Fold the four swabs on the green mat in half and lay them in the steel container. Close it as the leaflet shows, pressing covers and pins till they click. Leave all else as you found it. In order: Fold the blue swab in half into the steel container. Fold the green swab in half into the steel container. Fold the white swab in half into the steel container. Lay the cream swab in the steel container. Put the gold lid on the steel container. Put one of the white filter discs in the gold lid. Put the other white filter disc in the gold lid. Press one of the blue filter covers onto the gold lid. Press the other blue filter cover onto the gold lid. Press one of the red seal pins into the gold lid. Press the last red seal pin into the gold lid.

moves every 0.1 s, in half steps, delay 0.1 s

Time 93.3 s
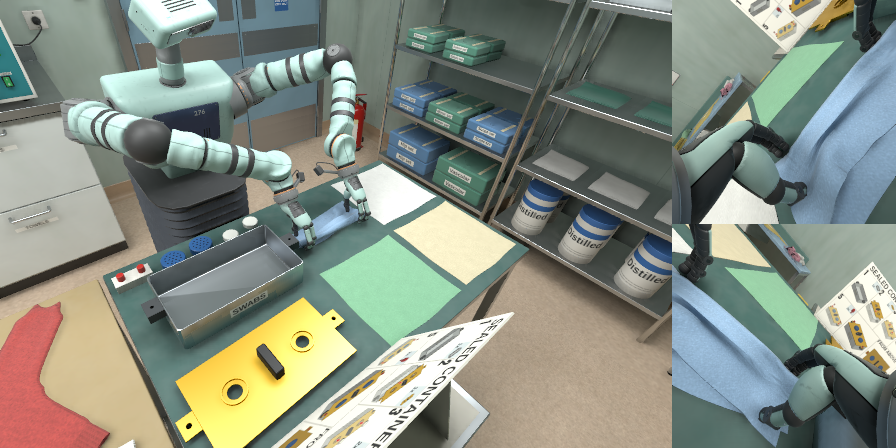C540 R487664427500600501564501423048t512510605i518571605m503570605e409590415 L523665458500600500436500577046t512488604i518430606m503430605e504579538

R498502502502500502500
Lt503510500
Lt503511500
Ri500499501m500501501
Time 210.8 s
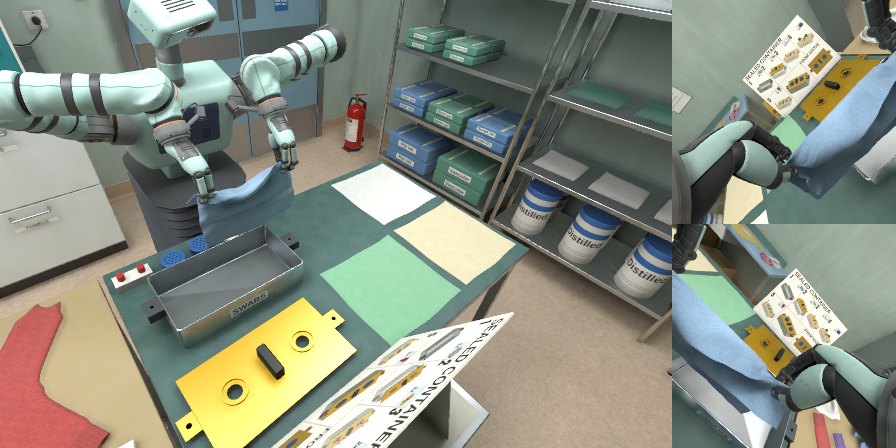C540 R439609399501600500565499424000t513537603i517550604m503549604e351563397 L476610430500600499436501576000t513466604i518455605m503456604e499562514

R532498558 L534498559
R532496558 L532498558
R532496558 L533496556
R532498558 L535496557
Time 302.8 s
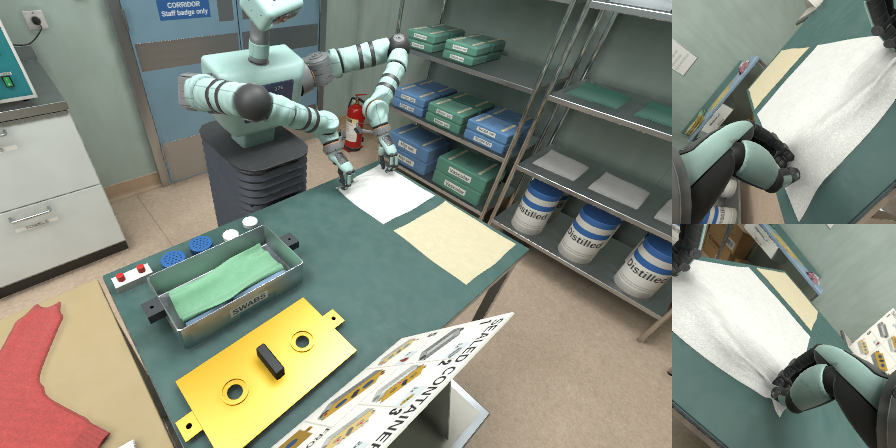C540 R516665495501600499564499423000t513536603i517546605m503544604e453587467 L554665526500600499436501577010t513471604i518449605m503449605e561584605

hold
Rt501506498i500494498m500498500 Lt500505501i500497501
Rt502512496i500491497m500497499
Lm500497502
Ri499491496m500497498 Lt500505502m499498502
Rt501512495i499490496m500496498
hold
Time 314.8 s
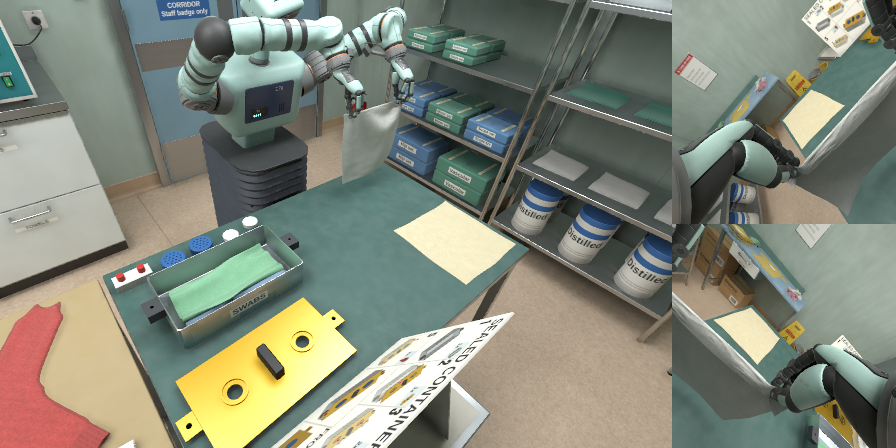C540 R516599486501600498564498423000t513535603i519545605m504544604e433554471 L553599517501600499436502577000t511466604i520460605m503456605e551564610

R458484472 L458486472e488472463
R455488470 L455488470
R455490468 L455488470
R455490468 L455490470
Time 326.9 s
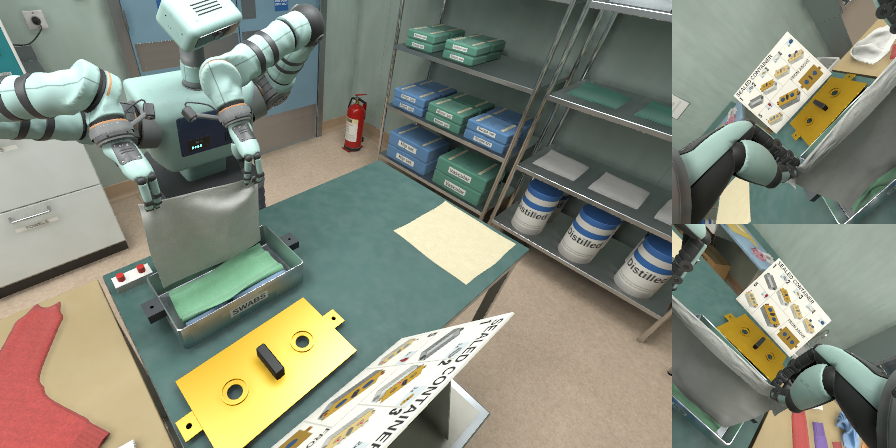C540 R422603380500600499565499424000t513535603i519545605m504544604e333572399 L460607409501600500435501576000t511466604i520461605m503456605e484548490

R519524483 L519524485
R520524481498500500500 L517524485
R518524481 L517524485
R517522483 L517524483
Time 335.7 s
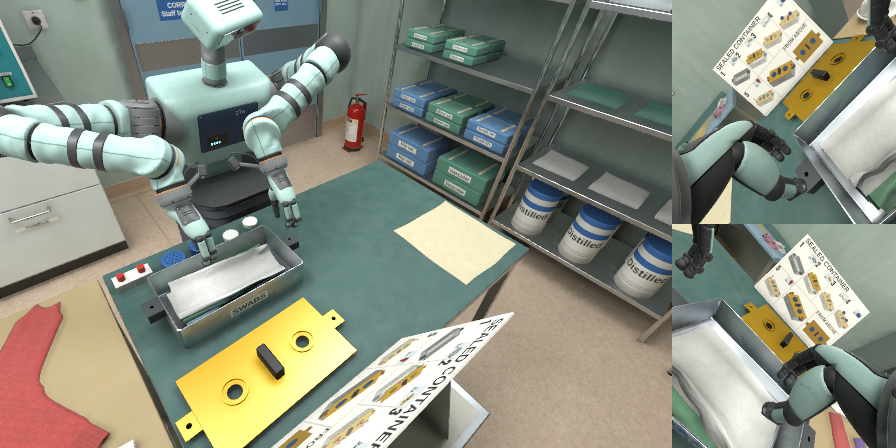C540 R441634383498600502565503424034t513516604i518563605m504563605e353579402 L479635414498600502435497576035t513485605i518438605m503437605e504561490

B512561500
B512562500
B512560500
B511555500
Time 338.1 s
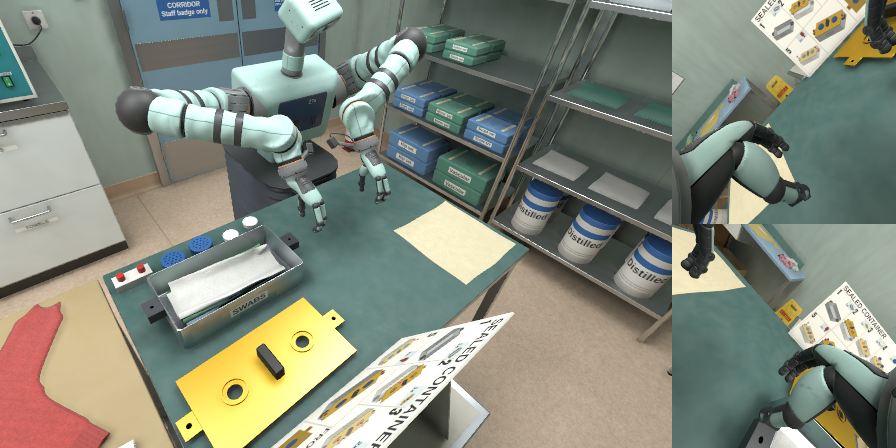C540 R494634413498600502565503424047t513510604i518569605m504569605e405579428 L531635443498600502435497576050t513492605i518429605m503429605e555561519

R571500537 L572500539
R574500539498502500500 L574500541
R574500539498502500500 L574502541498502500500
R574500539498500498500 L574500539
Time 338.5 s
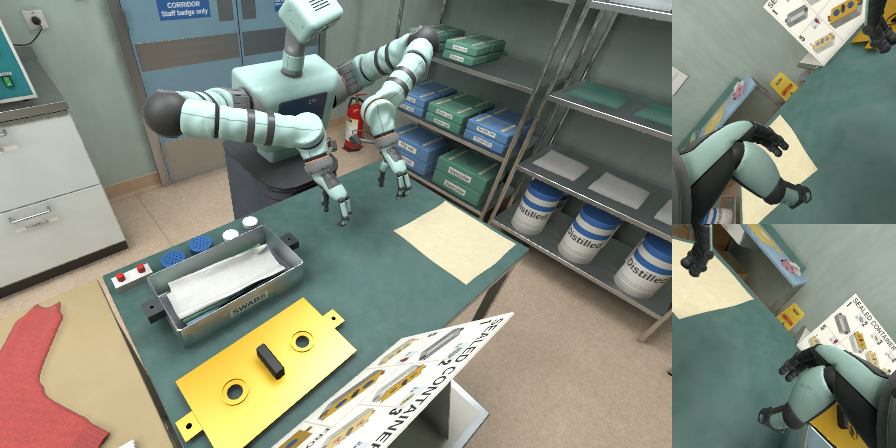C540 R509635420498600502564502424049t513509604i518570605m504570605e421578424 L547636451499600501435498576053t513493605i518428605m503428605e566561529

R574500539498500498500 L574500539500500498500
R572500539498500498500 L572500539500500498500
R572500539498500498500 L572502541
R575500537 L574500541498500498500
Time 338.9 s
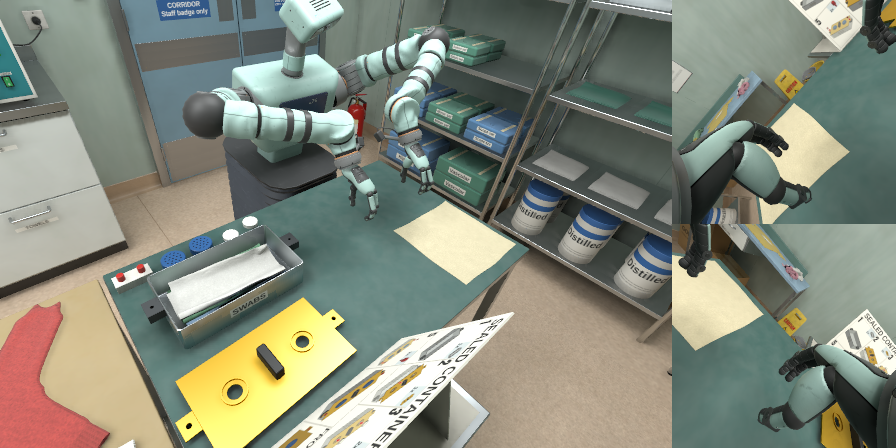C540 R526636428499600501564501423049t513509604i518570605m504570605e440577424 L563636459499600500436499577053t513493605i518428605m503428605e576564541

R575500537498500498500 L574500539e527514553
R572500539 L572500539
R570502539498502498500 L570500539498502498500
R569504536 L571502537
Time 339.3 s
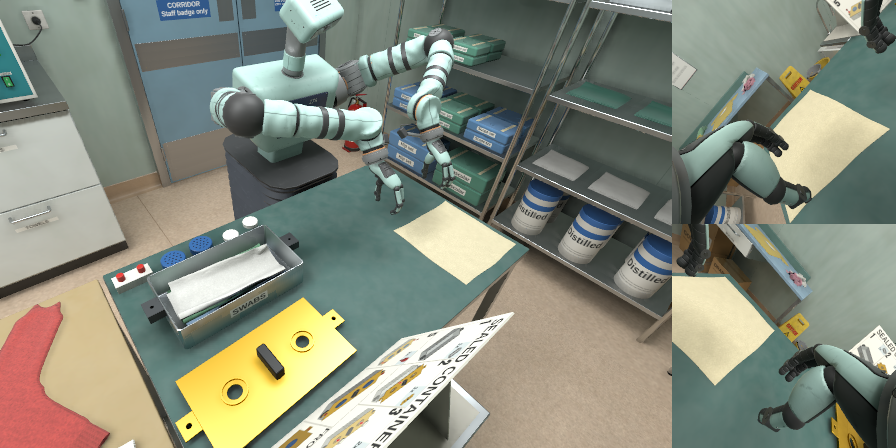C540 R543637436499600500564500423049t513509604i518570605m504570605e458578429 L580637467500600500436500577053t513493605i518428605m503428605e583567554

R567508532498500498500 L567508534
R553522521 L555524524
R537538509499500496500 L539538511
R521548498 L521546498
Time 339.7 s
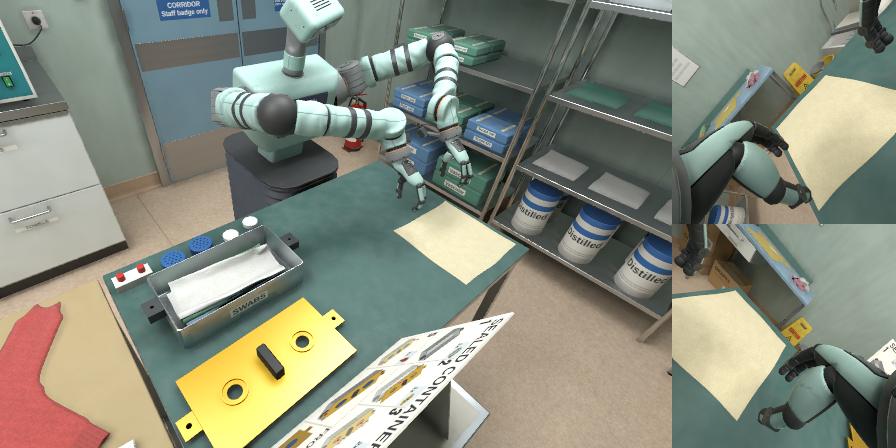C540 R558640443500600499563499423049t513509604i518570605m504570605e473581436 L596641475500600499437501577053t513493605i518428605m503428605e587573564

R510550492 L508548491
R503540492 L501538492e504516478
R501526496 L501526496
R498510498 L498510500
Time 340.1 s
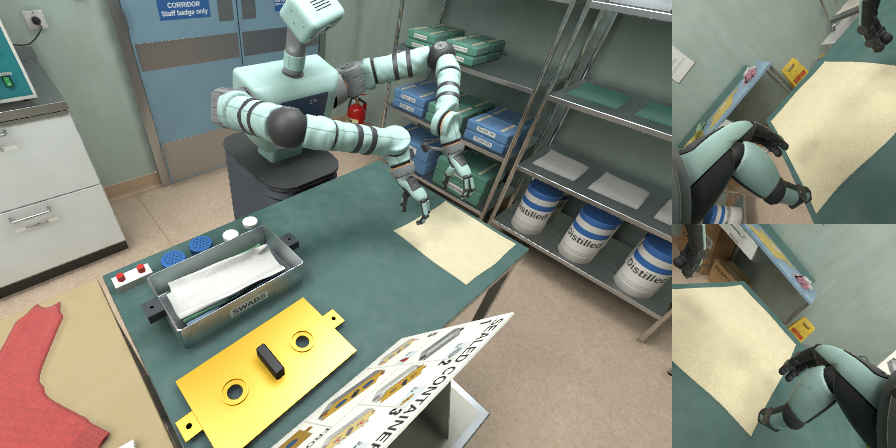C540 R562651442501600499563498423049t513509604i518570605m504570605e477588437 L599651473500600499436501577053t513493605i518428605m503428605e589577561

L498500502
hold
R496498501
hold
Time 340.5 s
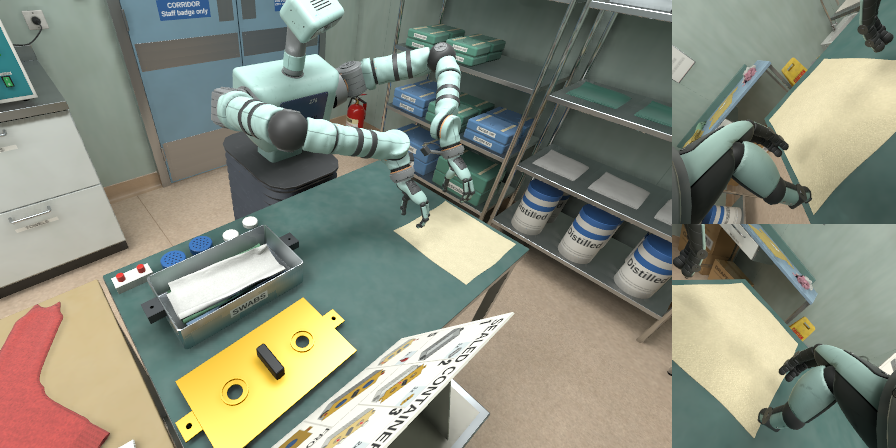C540 R562653442501600499563498423049t513509604i518570605m504570605e477589437 L599653473501600499436501577053t513493605i518428605m503428605e589578560

hold
R496496499 L496496499
R494496497 L494496497
L494496497
hold
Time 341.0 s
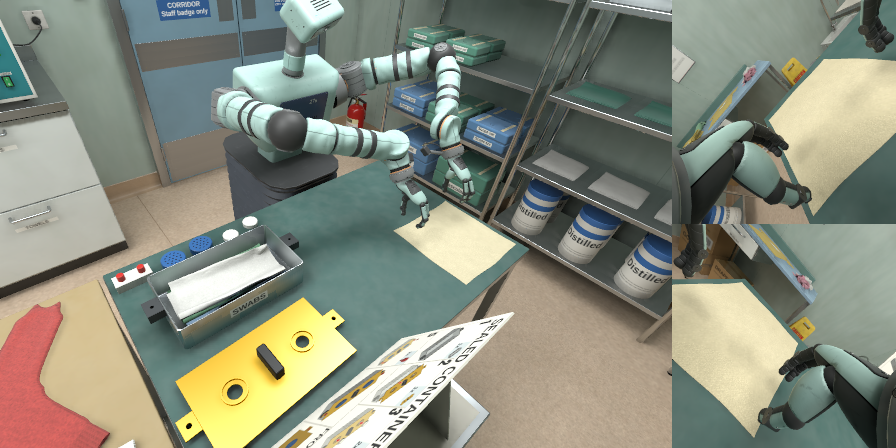C540 R562653442501600499563498423049t513509604i518570605m504570605e477589437 L599653473501600499436501577053t513493605i518428605m503428605e589578560

hold
R498502500 L498500500
R498508500 L500506500
R498512500 L500512498
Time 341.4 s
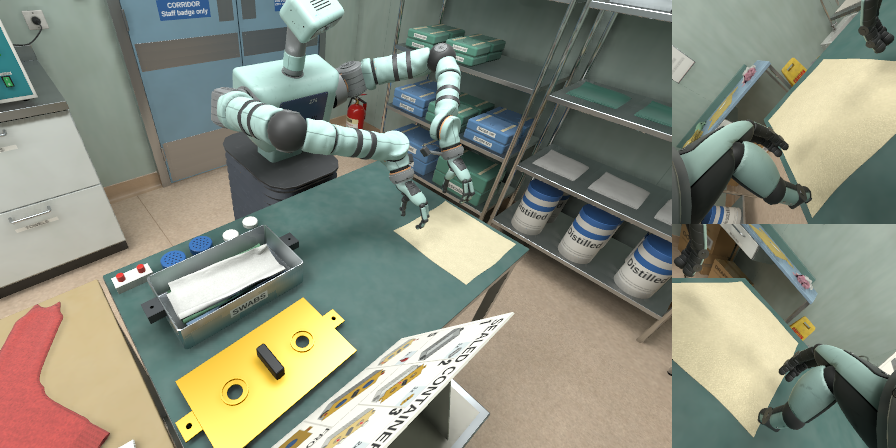C540 R562653441501600499563498423049t513509604i518570605m504570605e477590436 L599654473500600499436501577053t513493605i518428605m503428605e589578560

R500516498 L501516496
R500522498500498500500 L503522496
R500526498 L503526496
R500524498 L503522496
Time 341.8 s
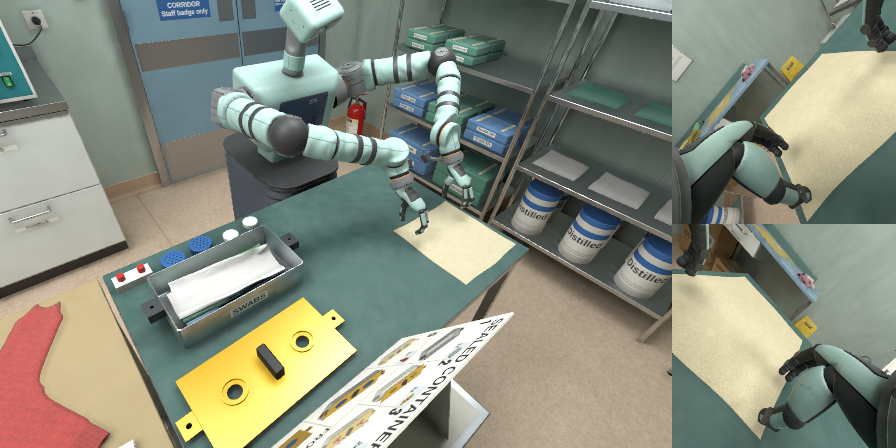C540 R562658441501600499564498423049t513509604i518570605m504570605e478592437 L600659472501600499436501577053t513493605i518428605m503428605e590581558

R500520498500500500500 L502518498
R500514500 L500512498
R498508500 L498508498
hold
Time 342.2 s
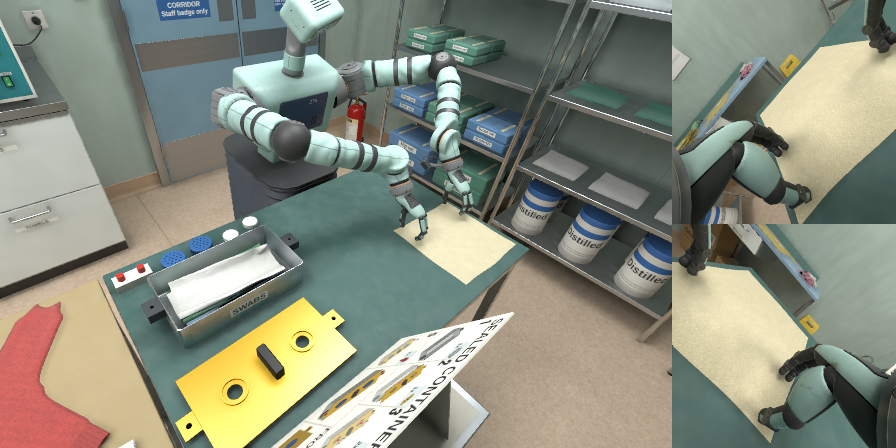C540 R563663440501600499564499423049t513509604i518570605m504570605e479596437 L601663471500600499436501577053t513493605i518428605m503428605e590584556

hold
R498498502
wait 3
R496498499 L496498501
R496502499 L496502501
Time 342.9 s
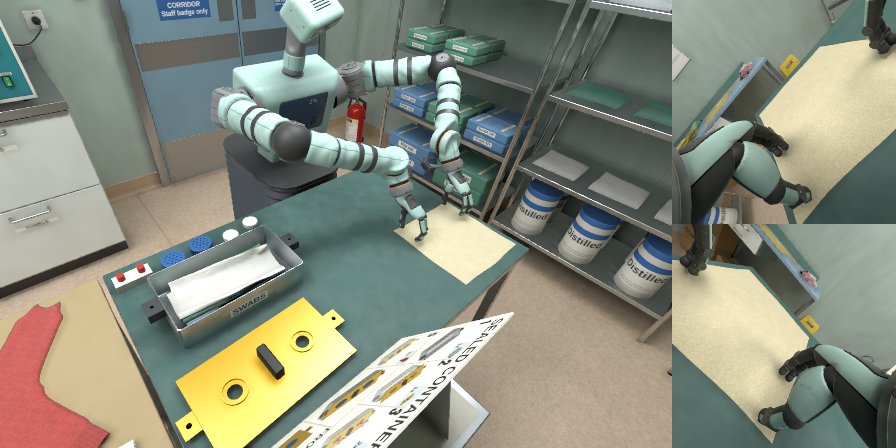C540 R563664440501600499564498423049t513509604i518570605m504570605e479596437 L601663471501600499436501577053t513493605i518428605m503428605e590584556

R496504501 L498506502
R498506502 L498506500
R498506500 L498504500
L498504502
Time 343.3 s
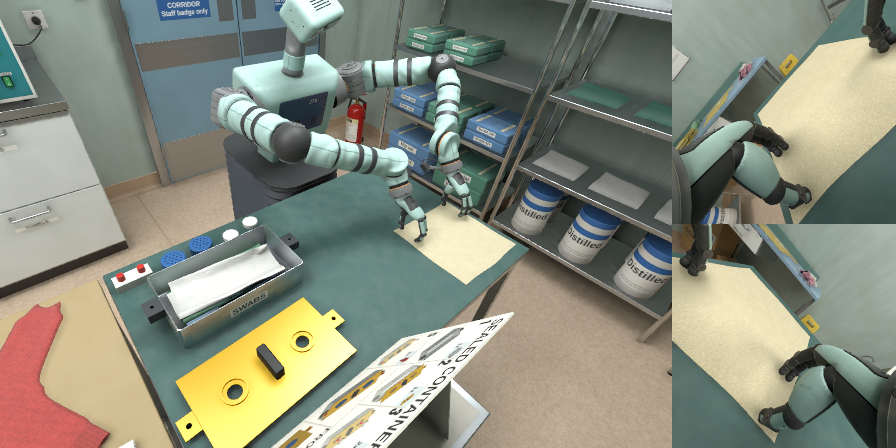C540 R563665440501600499564498423049t512509604i518570605m503570605e479597437 L601665471501600499436501577053t512494605i518428605m503428605e590585556

R498506500 L498506500
Rt500499501
hold
Rt501498501
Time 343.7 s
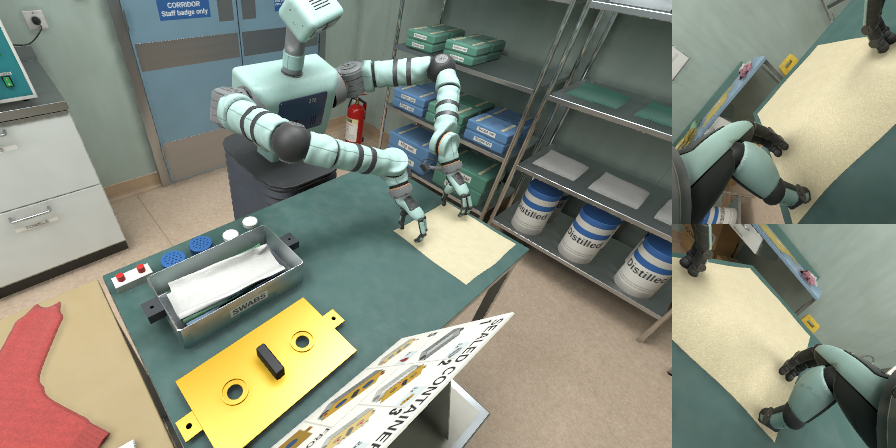C540 R563665440501600499564499423048t512509604i518570605m504570605e479597437 L601665471500600499436501577053t512493605i518428605m503428605e590585555

Lt501500500m501500500
hold
Lt502500500
hold
Lt502500500
Rt501504500i500494500m500494500 Lt501494500i500505500m500505500
R498506500498500500500t500510500i500489500m500489500 Lt501489500i500511500m500511500
R498504500t500511500i500488500m500488500 Lt501487500i500511500m500512500
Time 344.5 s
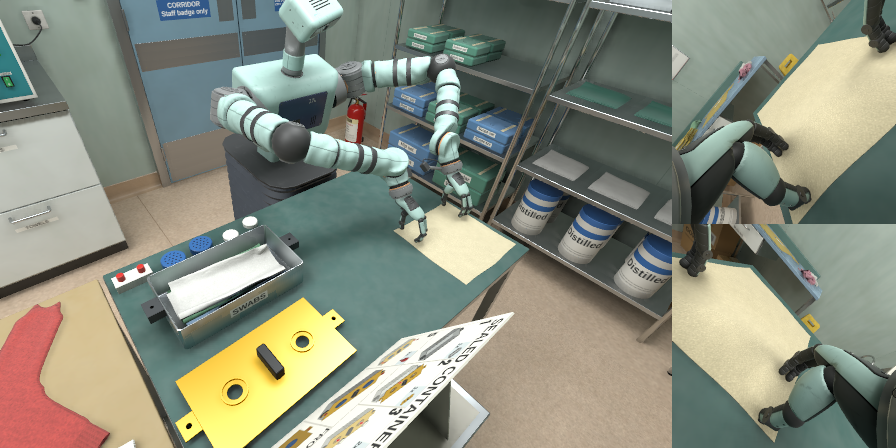C540 R563665440501600499564499423048t512509605i518569605m504570605e479597437 L601665471500600499436501577052t512494604i518429605m504428605e590586555

Rt500511500i500488500m500488500 Lt501499500i500512500m500512500
Rt501508499i500496500m500498500 Li500512500m500512500
R499506496t503527493i499486496m500493498 Li500506500m500507500
Rt505544482i499477489m500488494 Li500507499m500505500
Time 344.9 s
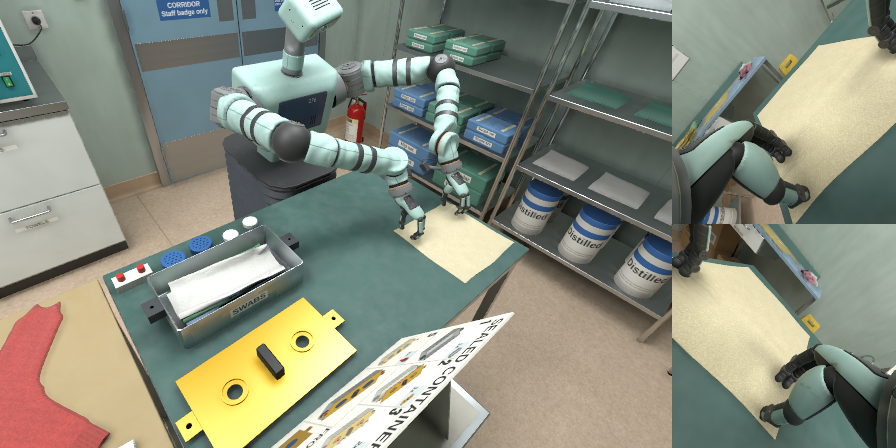C540 R562664441500600499564499423032t512512605i518555605m504557605e479597437 L601665471500600499436501577039t512493604i518441606m504441605e590586555

Rt506548478i499475488m500485494 Lt501491500i500508498m500502499
R500502498t505533481i500481490m500487495 Lt502472495i499519493m500507497
R498500500t504528483 Lt504456487i499529487m500512494
R498502500i500481491m501495499 L500504502t506451482i499527486m500514494
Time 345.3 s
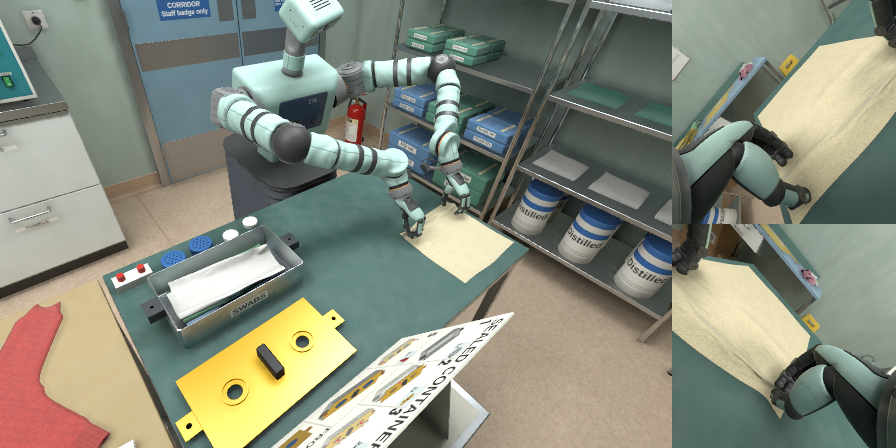C540 R563665441500600499564499423000t514533601i516545601m503544600e479598437 L601665471500600499436501577033t512493604i517448605m504447604e590586555

R500504498t504525487i499481492m501496500 Lt505465482i499519490m501513495
R498504498t503519491i499484494 L500502500t504470484i499518491m501509498
R496506499t502513495i499488496m500498501 Li499519491m500506499
R498506500t501507498i498491498m500498501 L500504500t504474488i498517493m499504501
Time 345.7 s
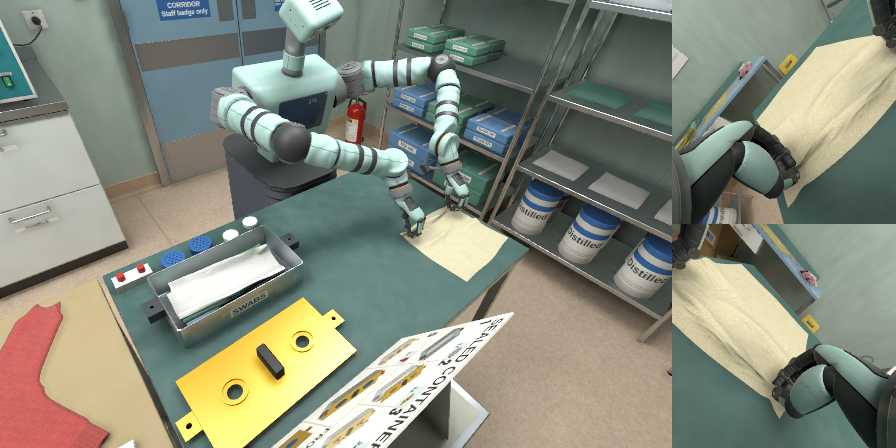C540 R563665440501600498564498423000t513536600i518545603m504544602e479598437 L601665471500600499436501577000t513471602i517461601m505461599e590586555

Rt501504500i498494499m500499502 L500506500t503479492i499515495
Rt501501501i499495499m500500501 Lt503485495i499511497m500502502
Rt502500501i500497499 Lt502489498i499507498m501501502
Rt502499501i500497499 Lt502490498i500505498
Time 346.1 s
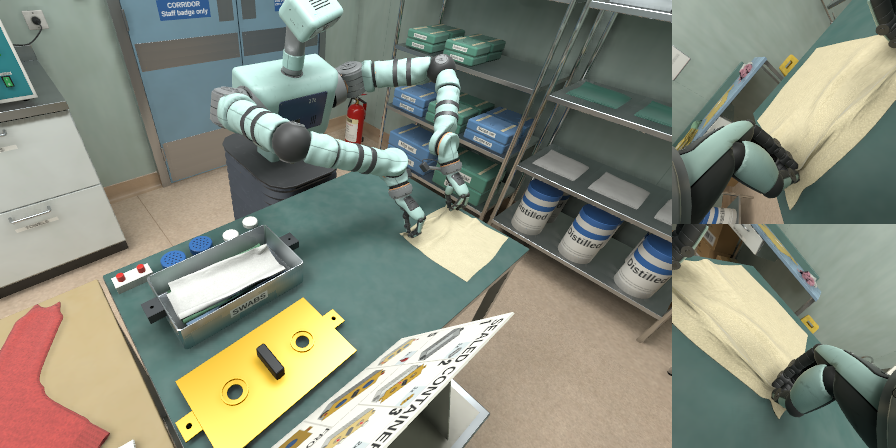C540 R563665441501600498564498423000t512534602i517544604m504544604e479598437 L601665471501600498436502577000t511474603i517464603m503463602e590586555

Rt501499501i500498500m500500501 Lt502492499i500502499m500501502
Rt501498501i500499500 L500510502t502493499i500501500
Rm500501501 Lt502495499i499500500
Rt501498501 Li500499500
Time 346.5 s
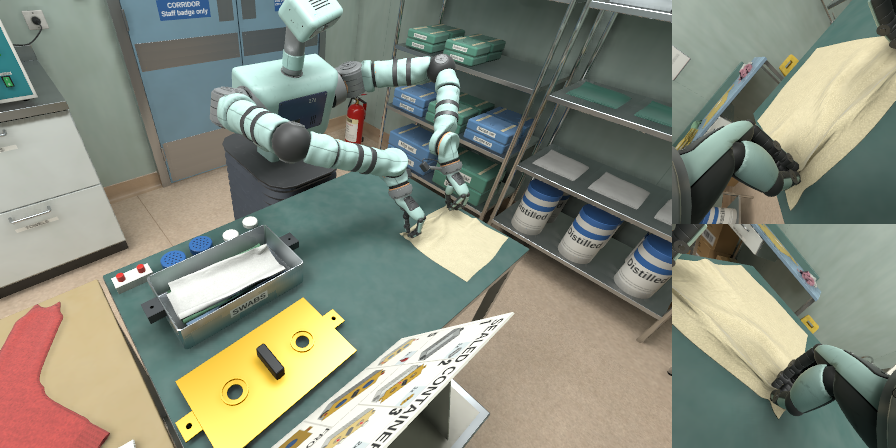C540 R563665440501600498564498423000t512532603i517544605m504544604e479598437 L601665471500600499436501577000t511474604i517465603m503463605e590586555

Ri500500501 Lt502496499
Rt501501500i500498500m499500500 Lt503492499i500501500
Rt502507498i500494498m500498499 Lt503487497i500504498m501503499
Rt502513495i499491496m500496498 Lt503482495i499507497m501504498
hold
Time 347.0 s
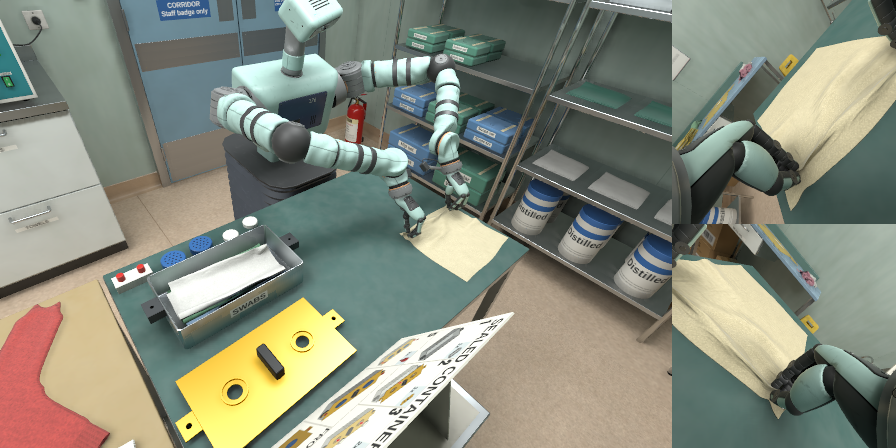C540 R563665440501600498564498423000t512532603i518543605m504544604e479598437 L601665471501600499436501577000t511474604i518465603m504463605e590586555

hold
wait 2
Ri500490496
Rm500496499
hold
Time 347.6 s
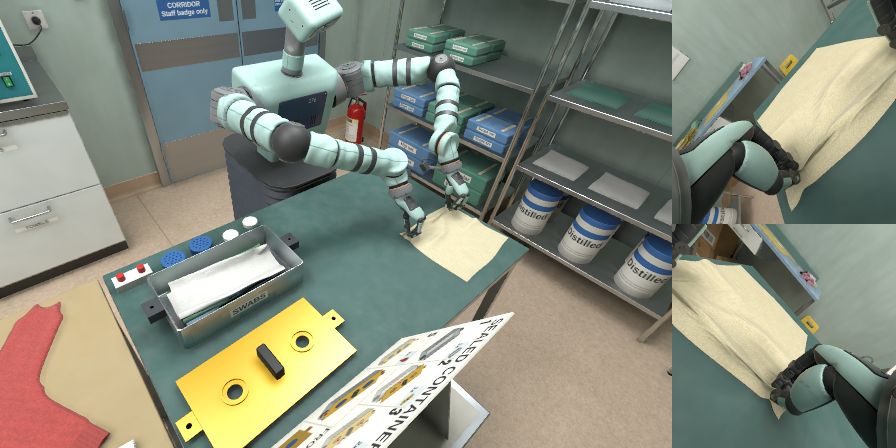C540 R563665440501600498564498423000t512533603i518543605m504543604e479598437 L601665471501600499436501577000t511473604i517464603m505463605e590586555

hold
R500506502t502513495 L502508500
R500502502 L502504500
R498498502 L500500500
R498492502 L500494500
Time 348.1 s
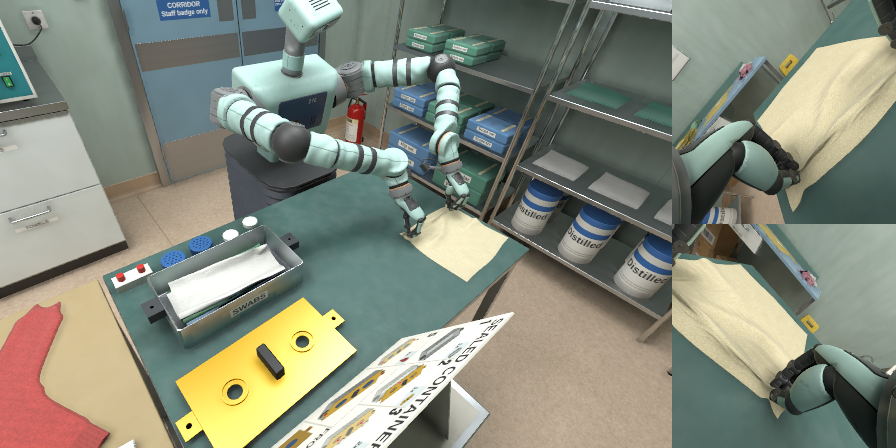C540 R563665440501600498564498423000t513533603i519542605m503542604e479597437 L601665471500600499436501577000t511473604i517464603m505463605e590586555

R498484500m500496498 L500486502m499505497
R498478500 L498480502
R496476501 L496476501t503483494
R496476501 L496478501
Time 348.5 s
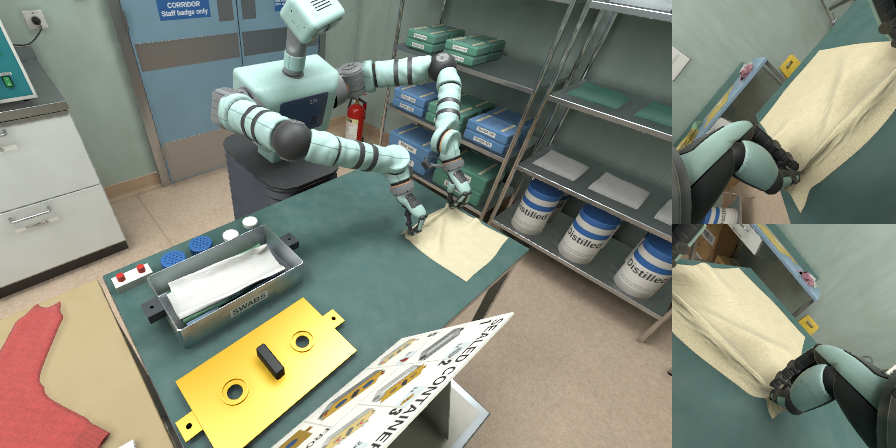C540 R563662440501600498564498423000t513533603i519542605m503542604e479595437 L601662471501600499436501577000t511473604i517464603m503463605e590584556

R496478499 L498480500
R498480498 L498480500
R498484498 L498482500
R498486500 L498484500
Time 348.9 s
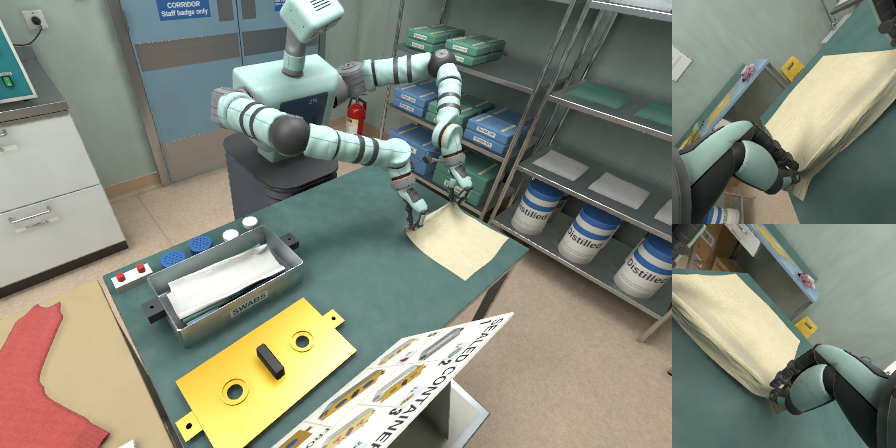C540 R563657440501600498564498423000t513533603i519542605m503542604e478593437 L601658471501600499436501577000t511473604i517464603m503463605e590582557

R498486502 L498488502
R496490499 L498490502
R496494499
hold
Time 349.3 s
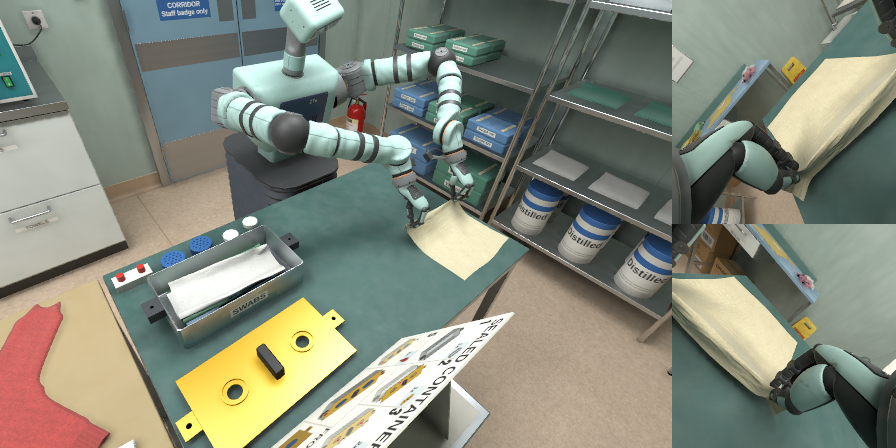C540 R563655440501600498564498423000t513533603i519542605m503542604e478591437 L602656470501600499436501577000t511473604i517464603m503463605e590581558

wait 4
L497498504
hold
hold
L496498499
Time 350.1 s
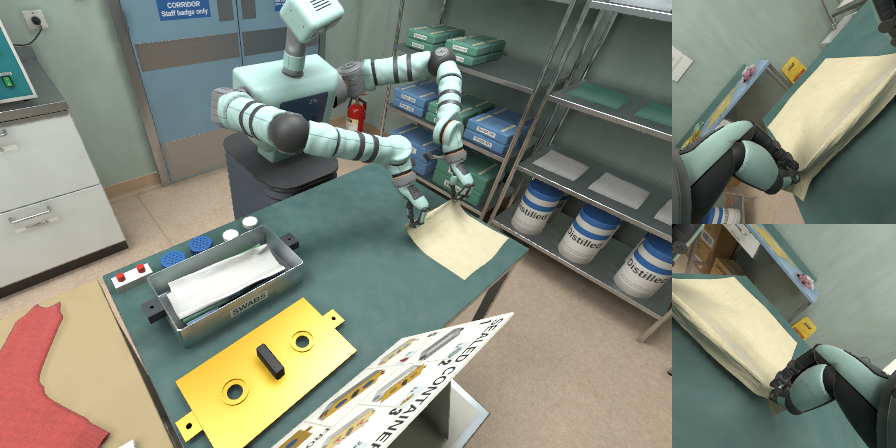C540 R563655440501600499564498423000t513533603i519542605m503542604e478591437 L602656471501600499436501577000t511473604i517464603m503463605e590581558

hold
R498494500 L498494500
R498486500 L500486500
R500476498 L500476498
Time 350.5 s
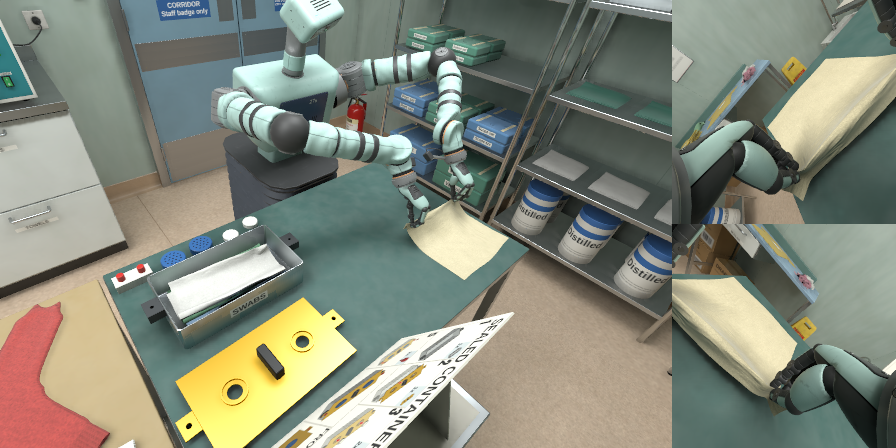C540 R563655440501600499564499423000t513533603i519542605m503542604e478591437 L602655470501600499436501577000t511473604i517464603m503463605e590581558

R501468496 L500466498
R503458494 L501456496
R503448492 L503448494
R504446490 L503444492
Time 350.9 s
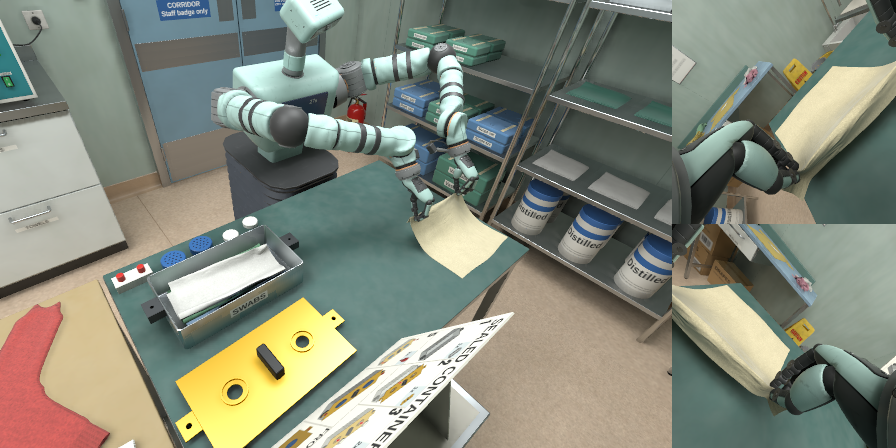C540 R564647439501600499564499423000t513533603i519542605m503542604e478587438 L602648470501600499436501577000t511473604i517464603m503463605e589578559

R506444491 L503444492500500498500e489476492
R505442493 L503444492e489476494
R503442494 L503442494
R503444494 L501442496
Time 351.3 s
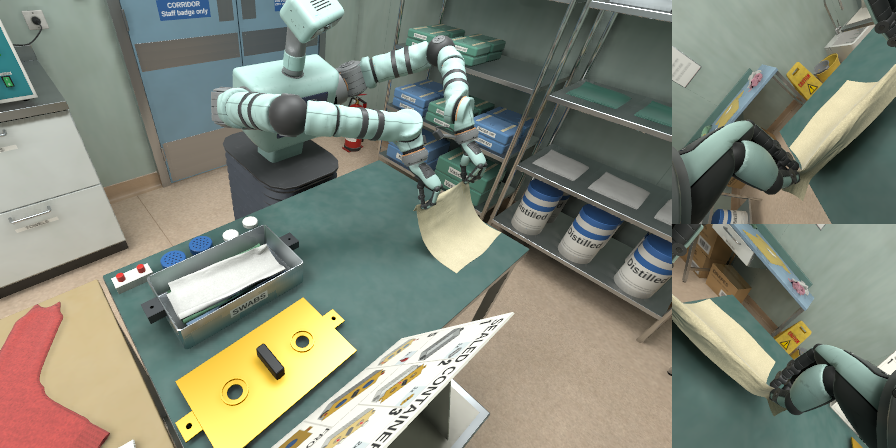C540 R566635437501600499564499423000t513533603i519542605m503542604e477582440 L604636468501600499436502577000t511473604i517464603m503463605e587573559

R501444494 L501442496
R500442498 L500442498
R498442498 L500442498
R498442498 L498442500
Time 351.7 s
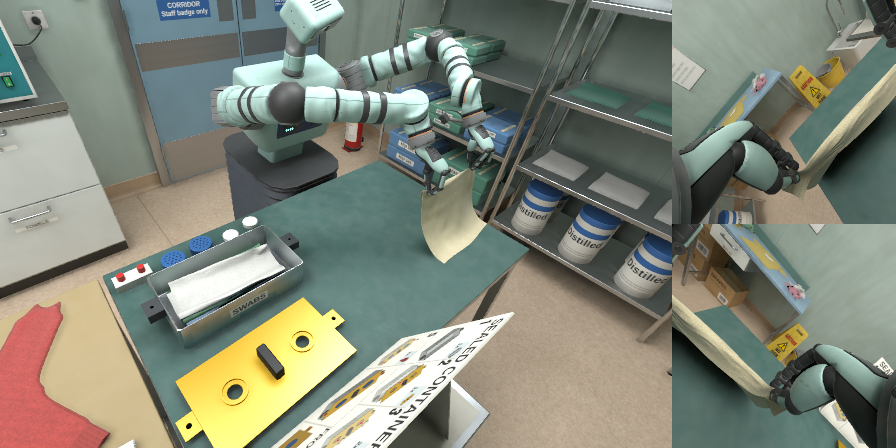C540 R567623436501600499564499423000t513533603i519542605m503542604e477576442 L605623467501600499436502577000t511473604i517464603m503463605e585569560

R498442500 L496442499
R496444499 L496442499
R494446499 L494444499
R488448498 L488450500
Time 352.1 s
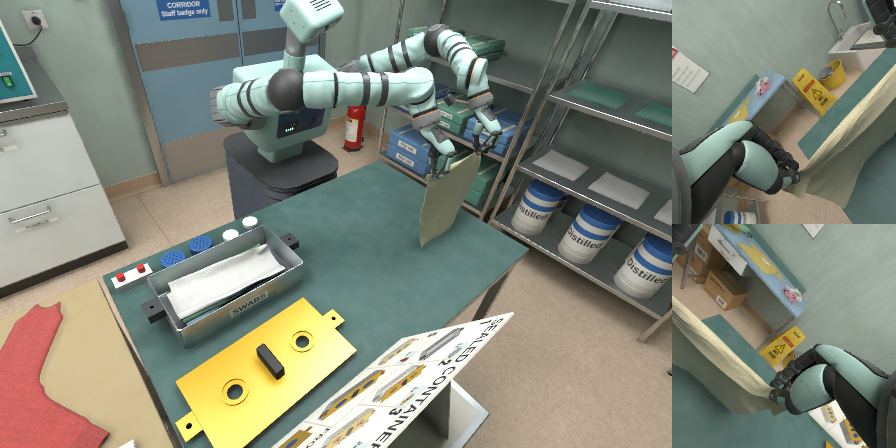C540 R567611436501600499564499423000t513533603i519542605m503542604e477570445 L605611467501600499436502577000t511473604i517464603m503463605e583566560

R482454497 L482454497
R476460496 L476460496
R471468493 L470466495
R463472491 L465472492e484480485
